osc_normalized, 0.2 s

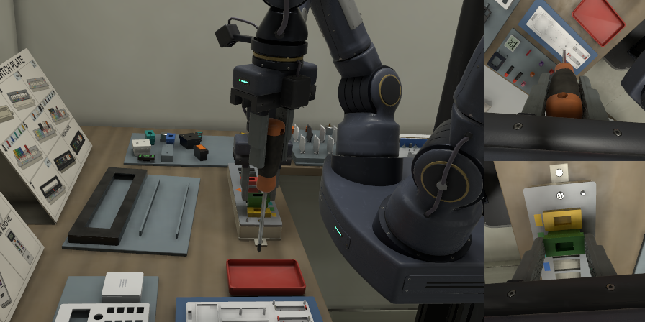R 320 -44 74, -1 0 -100, 100 0 -1, 45. L 364 252 281, 0 -1 -100, -79 -61 1, 33. Base. Camera 481 869 529, -12 -91 -38, -99 10 7

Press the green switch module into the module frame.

[0.000, 0.001, -0.033, 0.005, -0.011, -0.001, 0.36, 0.000, 0.000, 0.000, 0.000, 0.000, 0.000, 1.00, 0.000, 0.000, 0.000]
